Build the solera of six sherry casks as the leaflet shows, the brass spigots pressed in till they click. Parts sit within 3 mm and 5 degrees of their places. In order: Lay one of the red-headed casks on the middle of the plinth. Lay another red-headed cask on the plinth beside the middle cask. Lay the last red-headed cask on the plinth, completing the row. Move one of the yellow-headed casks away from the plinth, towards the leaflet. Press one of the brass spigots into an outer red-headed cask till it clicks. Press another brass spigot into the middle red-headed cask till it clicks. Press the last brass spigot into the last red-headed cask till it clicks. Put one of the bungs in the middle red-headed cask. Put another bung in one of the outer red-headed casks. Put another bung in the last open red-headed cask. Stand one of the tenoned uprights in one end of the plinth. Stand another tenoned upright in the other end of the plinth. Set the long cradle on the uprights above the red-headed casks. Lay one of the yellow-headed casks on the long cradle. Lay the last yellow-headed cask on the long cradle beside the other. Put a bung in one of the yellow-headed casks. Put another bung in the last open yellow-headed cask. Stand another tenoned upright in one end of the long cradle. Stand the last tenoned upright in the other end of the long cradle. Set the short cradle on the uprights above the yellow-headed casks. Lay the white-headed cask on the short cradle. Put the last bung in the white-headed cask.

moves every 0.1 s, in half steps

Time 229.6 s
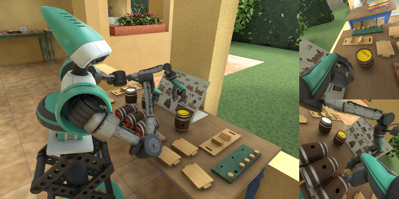C526 R498628498496600500537501593016t515531624i523562625m506563625r490543556l478542551e500633409 L545637528484596477405491529016t515469624i524438625m506438625r490460566l479461560e450612556

R424496528505464496500e504492515
R430504525505466496500e512484505
R437514522505470496500t500511497i500495499e505492503
R455524518503478497500i500494498m500494497
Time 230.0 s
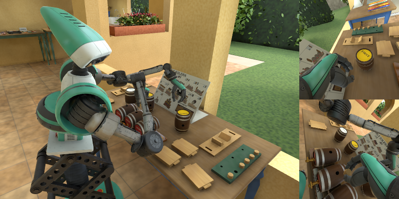C526 R485629503499600502514498599016t515531624i524562626m506564625r490543556l478542551e501631412 L545637528484596477405491529016t515469624i524438625m506438625r490460566l479461560e450612556

R471528509503486497500
R487526503502492499500
R496522501
R500514500
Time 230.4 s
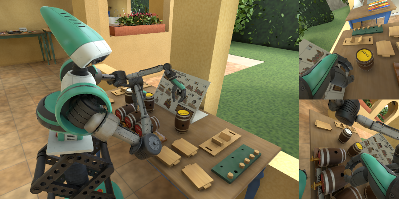C526 R482635504500600503509497600016t515531624i524561625m507563625r490543556l478542551e499634411 L545637528484596477405492529016t515469624i524438625m506438625r490460566l479461560e450612556

R500508500
R500502500
Rt501512497
hold
hold
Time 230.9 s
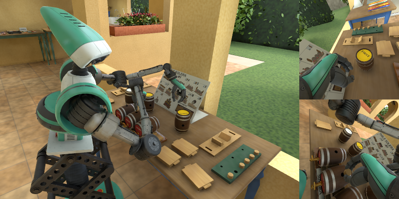C526 R482635504500600503509497600016t515531625i524561625m507563625r490543556l478542551e499634410 L545637528484596477405491529016t515469624i524438625m506438625r490460566l479461560e450612556

R499502498
R497504497500500503500
R497508497
R497510497
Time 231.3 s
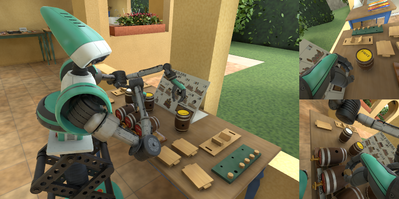C526 R482636504499600503509498600016t515531625i524561625m507563625r490543556l478542551e498635409 L545637528484596477405491529016t515469624i524438625m506438625r490460566l479461560e450612556

R497512497
R497512497501500502500
R499510498
R500506500
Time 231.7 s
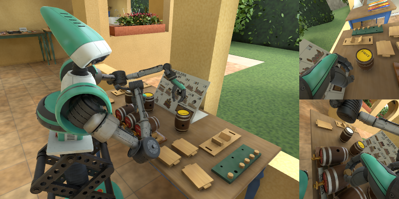C526 R481638503498600503509497600016t515531625i524561625m507563625r490543556l478542551e498636408 L545637528484596477405491529016t515469624i524438625m506438625r490460566l479461560e450612556

R500504500
Rt502512496m500495498
hold
R500500500
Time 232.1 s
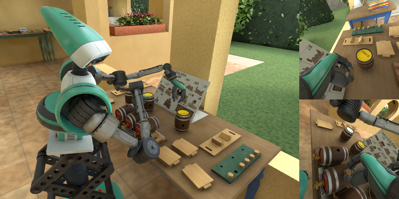C526 R481639503498600503509497600016t516531624i524561625m507564625r490543556l478542551e497636407 L545637528484596477405491529016t515469624i524438625m506438625r490460566l479461560e450612556

Rt501508498i498496499m500496499
hold
Rr500500501
Rl500499501
hold
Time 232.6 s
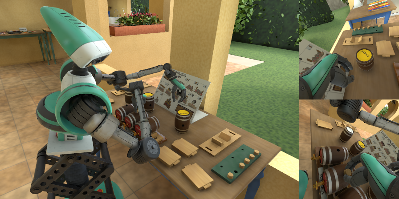C526 R482639503498600503509497600017t516531624i523562625m507564625r490543556l478542551e497636407 L545637528484596477405491529016t515469624i524438625m506438625r490460566l479461560e450612556

R500502500
R500506500
R499508498
R499508498t501507498i500497499m500497499
